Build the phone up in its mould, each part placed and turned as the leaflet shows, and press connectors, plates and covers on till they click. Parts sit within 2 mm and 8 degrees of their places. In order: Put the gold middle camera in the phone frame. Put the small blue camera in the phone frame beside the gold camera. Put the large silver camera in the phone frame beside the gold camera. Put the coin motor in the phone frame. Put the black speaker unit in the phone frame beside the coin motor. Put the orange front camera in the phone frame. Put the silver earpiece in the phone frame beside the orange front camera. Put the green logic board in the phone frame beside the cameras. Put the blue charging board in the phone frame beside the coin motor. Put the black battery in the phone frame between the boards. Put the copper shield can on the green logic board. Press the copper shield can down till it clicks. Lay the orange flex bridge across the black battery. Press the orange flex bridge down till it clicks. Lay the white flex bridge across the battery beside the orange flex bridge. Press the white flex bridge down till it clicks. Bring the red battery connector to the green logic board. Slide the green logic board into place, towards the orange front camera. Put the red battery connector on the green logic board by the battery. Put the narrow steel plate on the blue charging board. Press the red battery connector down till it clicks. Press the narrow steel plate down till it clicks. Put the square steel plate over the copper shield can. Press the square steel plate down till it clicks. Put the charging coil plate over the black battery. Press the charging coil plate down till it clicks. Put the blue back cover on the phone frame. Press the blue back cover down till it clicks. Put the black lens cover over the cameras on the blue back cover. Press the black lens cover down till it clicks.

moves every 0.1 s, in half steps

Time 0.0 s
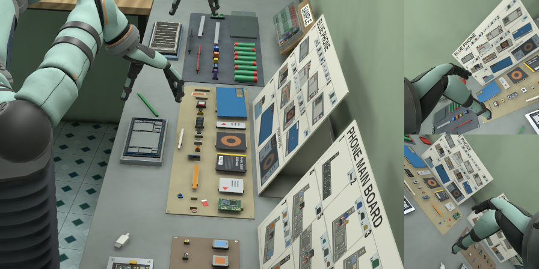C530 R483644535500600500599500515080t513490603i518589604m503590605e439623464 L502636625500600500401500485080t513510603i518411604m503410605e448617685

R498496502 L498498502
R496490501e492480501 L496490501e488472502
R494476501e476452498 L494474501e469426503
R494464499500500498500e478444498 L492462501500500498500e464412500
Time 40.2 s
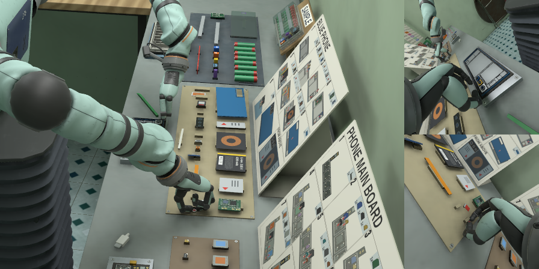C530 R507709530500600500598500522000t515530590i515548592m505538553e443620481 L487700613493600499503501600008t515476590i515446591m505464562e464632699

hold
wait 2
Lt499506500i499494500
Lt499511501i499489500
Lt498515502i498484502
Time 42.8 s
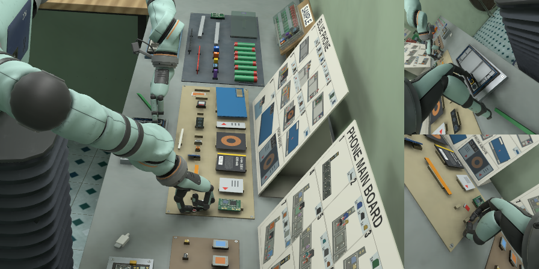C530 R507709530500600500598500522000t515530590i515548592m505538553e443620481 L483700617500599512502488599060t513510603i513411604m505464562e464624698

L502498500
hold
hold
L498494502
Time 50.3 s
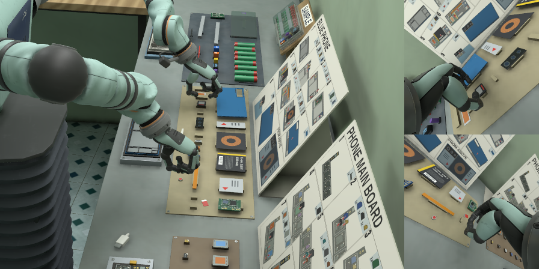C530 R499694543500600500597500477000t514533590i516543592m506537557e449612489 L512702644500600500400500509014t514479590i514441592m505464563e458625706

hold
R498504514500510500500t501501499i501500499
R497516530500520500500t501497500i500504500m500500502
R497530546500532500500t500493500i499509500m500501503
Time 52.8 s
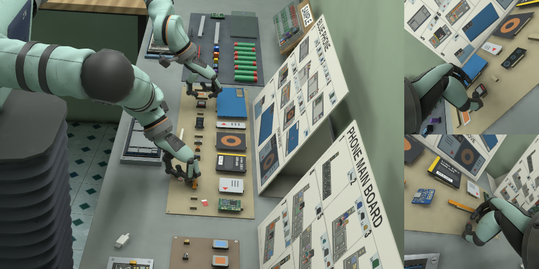C530 R499708558500600500585500447006t515526590i515552591m506537563e465623510 L512702644500600500400500509014t514479590i514441592m505464563e458625706

hold
R498502498500500502500
hold
hold
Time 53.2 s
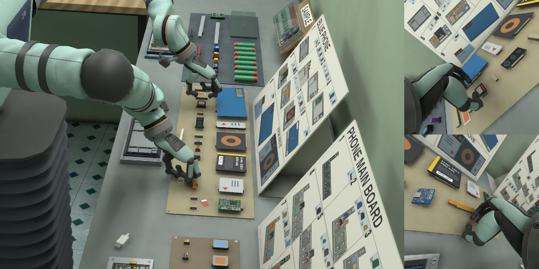C530 R499708558500600500584500446006t515526590i515552591m506537563e465623510 L511702644500600500400500509014t514479590i514441592m505464563e458625706

Rt500503501i500498501
Rt500505501i500496501
Rt500505500
R498500500t500504500i501495500
Rt500501500
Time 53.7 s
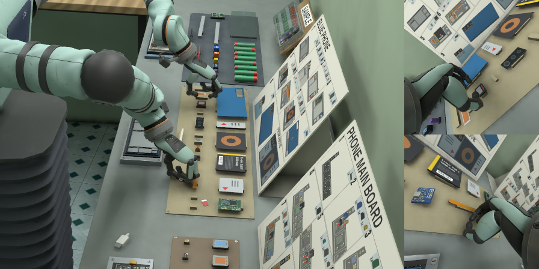C530 R499709557500600500584500446000t515530591i515548592m506537563e465623510 L512702644500600500400500509014t514479590i514441592m505464563e458625706

Rt500500499i500498499m500500499
Rt500503497i500497497m500500497
Ri500497498
Rt500503498m500500497
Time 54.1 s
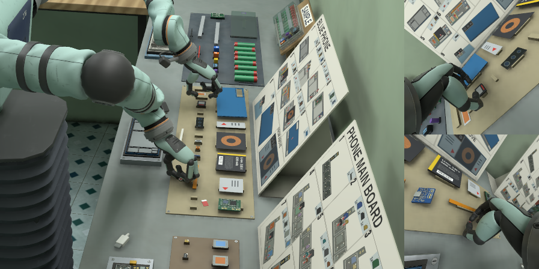C530 R499709558500600500585500447000t515529590i515547591m506537560e465623510 L512702644500600500400500509014t514479590i514441592m505464563e458625706

Rm500500497
hold
Rm500500498
R498494500
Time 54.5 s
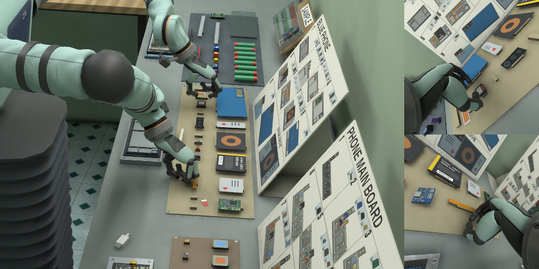C530 R499709558500600500585500447000t515529590i515547591m506537557e465623510 L512702644500600500400500509014t514479590i514441592m505464563e458625706

R498490500
R498482500
R496474501
R488474512
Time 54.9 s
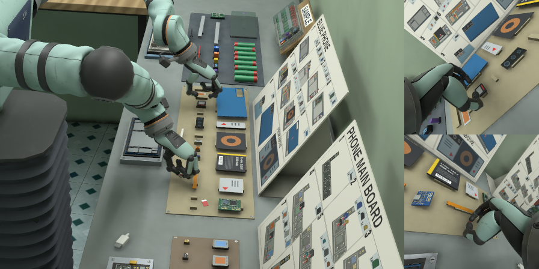C530 R499706558500600500585500447000t514529590i515547592m506537557e465621509 L512702644500600500400500509014t514479590i514441592m505464563e458625706

R477478527
R464480549
R453482567e520480566
R450486573e520484578
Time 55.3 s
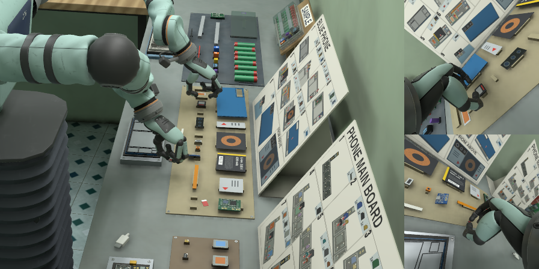C530 R492702568500600500585500447000t514529590i515547592m506537557e467617519 L512702644500600500400500509014t514479590i514441592m505464563e458625706

R453492565500502500500e516494567
R464498549t501503499
R475502530
R488502512m500500499
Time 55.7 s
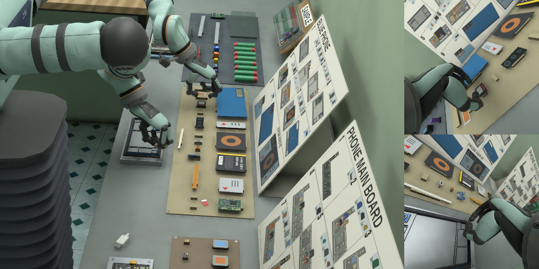C530 R484701580500600500584500446000t515529590i515547592m506537557e470617531 L512702644500600500400500509014t514479590i514441592m505464563e458625706

Rt501504499
hold
hold
hold
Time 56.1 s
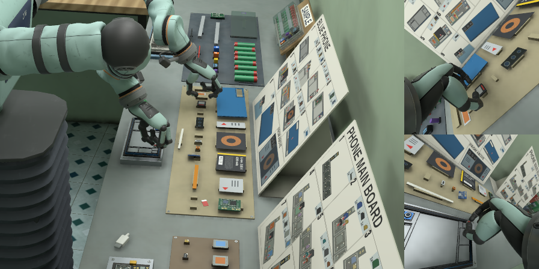C530 R484702580500600500584500446000t515530591i515547592m506537556e470617531 L512702644500600500400500509014t514479590i514441592m505464563e458625706

Ri501496498m500500499
Rt500504498
hold
hold
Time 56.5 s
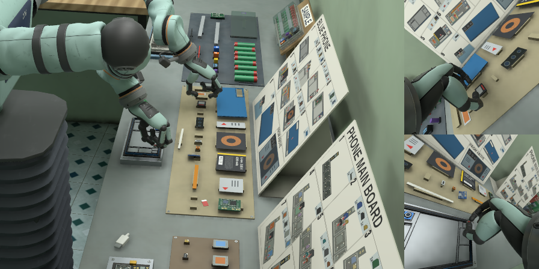C530 R484702580500600500584500446000t515530591i516547592m506537555e470617531 L512702644500600500400500509014t514479590i514441592m505464563e458625706

hold
Rm500501499
hold
hold
R497502495t501505498 L497506495500498500500
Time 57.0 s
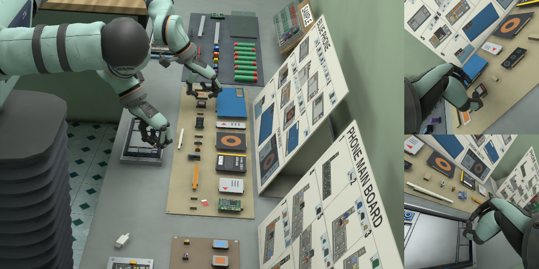C530 R484702580500600500584500446000t515530591i516547592m506538554e470617531 L512702644500600500400500509014t514479590i514441592m505464563e458625706

R497508495500498500500i501495498m500500499e500500500 L495514493
R497510495e501496508 L495514493
R498506498e501496508 L496512497
R498502500e501500504 L498508500
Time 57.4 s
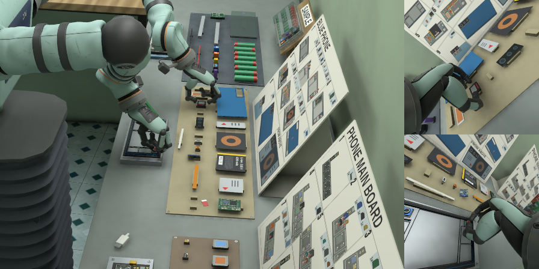C530 R483704579500600500585500447000t515530591i516547592m506538553e470616532 L511706643500600500400500508014t514479590i514441592m505464563e459628705

R498498500 L498502498
hold
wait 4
L498496498
L499496496
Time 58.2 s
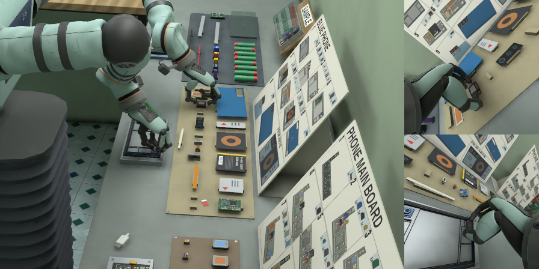C530 R483704579500600500585500447000t515530591i516547592m506538553e470616533 L511707643500600500400500508014t514479590i514441592m505464563e459628705

hold
hold
hold
Rt500503499i500498499 Lt500495500i500505500
Rt500499500i500499500
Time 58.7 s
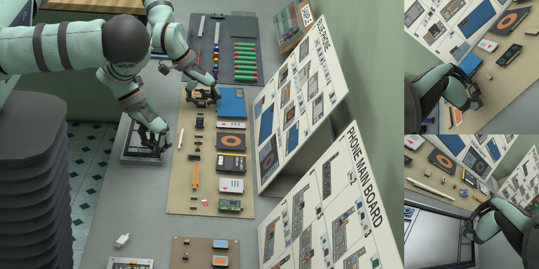C530 R483704579500600500585500447000t515530591i516547592m506538553e470616533 L511707643500600500400500508013t514478590i514442592m505464563e459628705

Ri500501500 Li501505500
Rt500498500i500502500 Li501505500
Rt500497500i500503500 Lt500501499i500502499
Rt500498500i500503500 Lt500498498i500504498m500500498
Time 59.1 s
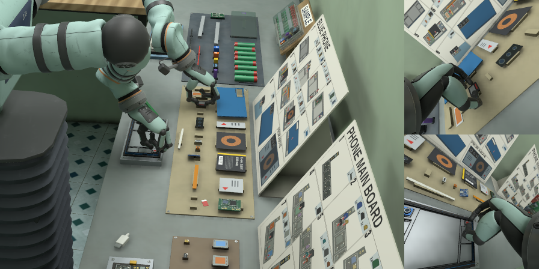C530 R483704579500600500585500447003t515527591i516549592m506538553e470616533 L511706643500600500400500508009t514477591i515446592m505464562e459628705

Ri500503500 Lm500500497
Lt501495498i501504498
R498498498 Li501505498m500500497
Ri499501500m500499503 Lm500500497
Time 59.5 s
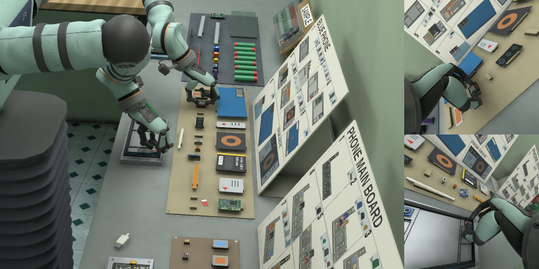C530 R483704579500600500585500447005t515527591i516551592m506538553e470616533 L511707643500600500400500508009t515476590i515446592m505464559e459628705

Rm500499504
Lm500500497
hold
R498492500 L498496500
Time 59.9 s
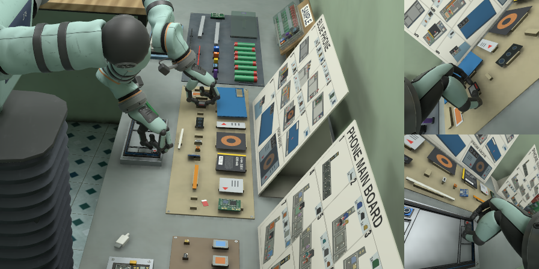C530 R483704579500600500585500447005t515527591i515552592m506537557e470616533 L511707643500600500400500508009t515476590i515446592m505464556e459628705

R498484500 L498492500m500500498
R505478493500494498500m500500502 L496486497
R519476483500486498500t500501499m500500504 L496480497
R540476468502472500500 L493480491m500499499
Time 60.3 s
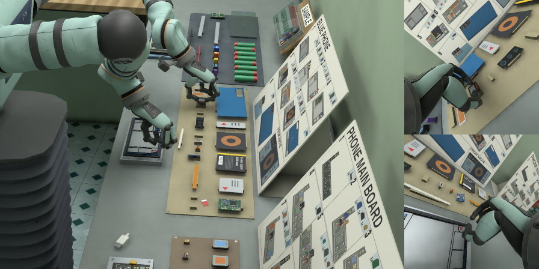C530 R487700577500600500589500454004t515527591i515552592m506537560e469613530 L511704643500600500400500508009t515476590i515446592m506464554e459627705

R562474453502458500500m499500503 L485484477
R574478445500450500500 L473488455
R574486445500450500500 L458490435500498502500
R560496453500458498500m500500501 L450490423e537498445
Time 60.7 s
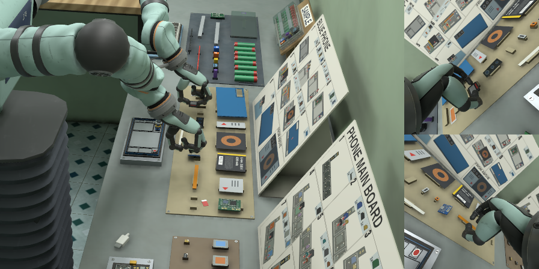C530 R501697567499600500599501484004t515527590i515552592m505537562e463610511 L505702634499600500400499508009t515476590i515446592m505463553e462627701

R542502468500470498500 L445490416500498500500
R523502483502482498500 L441492412
R509500493 L441492412500498500500
L441492412
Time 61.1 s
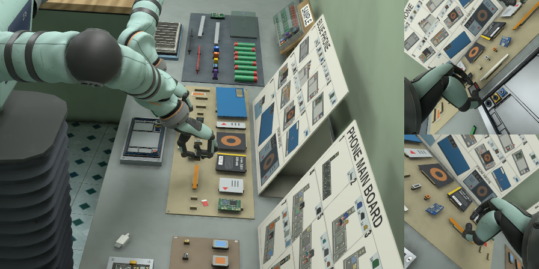C530 R508697563500600501600500500004t515528590i515552592m505536562e460612505 L492701612500600500400500506009t515476590i515446592m505463553e471627685

L441496414
L441496412500498500500
L441496412
L443498416
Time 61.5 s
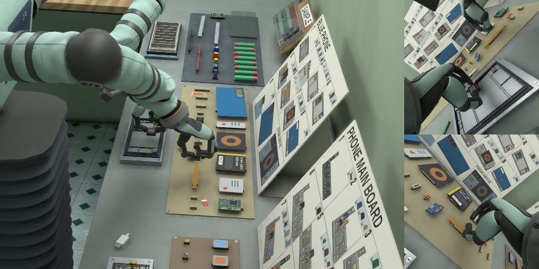C530 R508697563500600501600500499004t515528590i515552592m505536562e460612505 L481700595500600500400500505009t515476590i515446592m505463553e477628662

L447500425
L459500441
L472500459500498500500
L483500479
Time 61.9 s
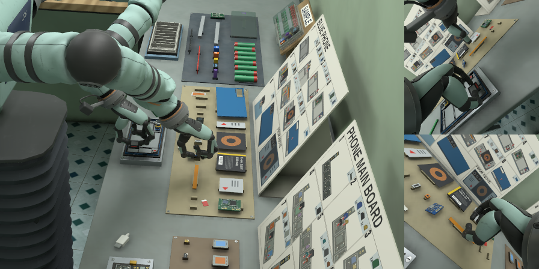C530 R507697562500600501600500499004t515528590i515552592m505536562e460612505 L472701580500600501400500504009t515476590i515446592m505463553e476629644

L493498493
hold
hold
hold
hold
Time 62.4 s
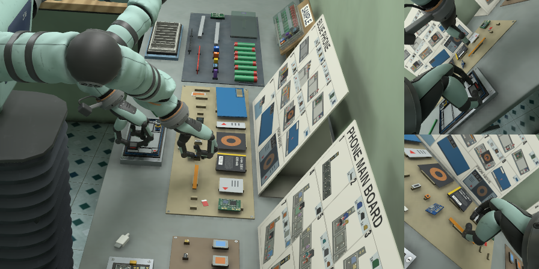C530 R507698563500600501600500499004t515528590i515552592m505536562e460612505 L471701580500600501400500504009t515476590i515446592m505463553e476629643

R497496504 L497498504
L497498506
R497496504
hold
hold
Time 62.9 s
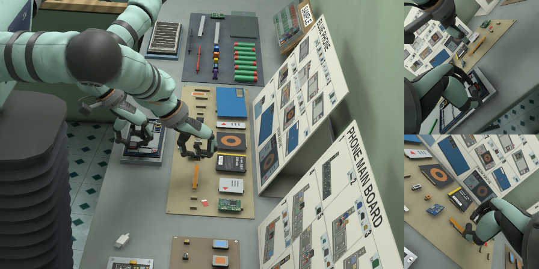C530 R507697563500600501600500499004t515528590i515552592m505536562e460612505 L471701580500600501400500504009t515476590i515446592m505463553e476629643

hold
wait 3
L499502504489502502500
L499508508481502503500
L499510508
